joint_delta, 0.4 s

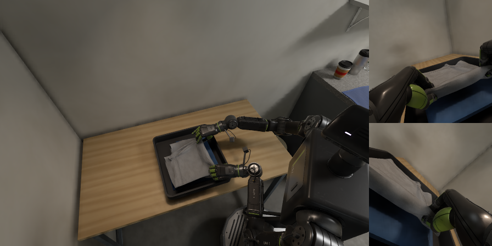R joints 17 39 -24 98 61 -34 -28, 551 -193 79, 44 22 -87, 65 59 48, 0, tips 22 35 124, 21 53 127, 4 48 126, -12 47 122, -28 86 110. L joints 16 -2 -70 100 -57 -96 102, 415 -55 78, 63 -11 -77, -66 -59 -46, 3, tips 15 -34 125, 22 -52 126, 3 -52 127, -13 -48 122, -28 -49 109. Torso joints 454. Base. Camera 289 448 1029, 32 -58 -75, -90 -44 -4

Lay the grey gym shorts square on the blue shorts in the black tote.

R479518503504520513483499t500543475i497470485m501487492r500501500l500501500 L520497460482520469536498t507453473i496529485m502518490r501501500l500499500 B500500500
